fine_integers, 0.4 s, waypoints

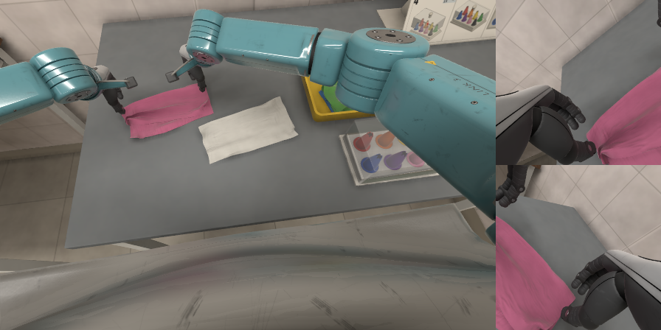R 595 53 60, 1 0 -100, 94 33 1, 32, tips 15 24 124, 21 70 125, 4 70 126. L 554 256 61, 1 1 -100, -96 -28 -1, 32, tips 15 -23 124, 22 -70 125, 4 -70 125. Base. Head -9 66. Camera 118 -9 547, 40 -6 -91, -15 -99 0
59491,5264,6033,18172,25592,86,3167,1490,2352,12437,2100,7033,12538,410,7005,12574,55379,25566,6055,-24990,18810,-89,3178,1503,-2343,12442,2162,-7037,12496,429,-7005,12510,0,0,0,-1497,11493

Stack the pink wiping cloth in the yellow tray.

62850,6679,4788,18402,25306,273,3093,1508,2343,12434,2097,7041,12536,413,7014,12571,57735,25951,4627,-25160,18429,-235,3146,1524,-2368,12439,2159,-7045,12494,433,-7014,12506,0,0,0,-1507,11489
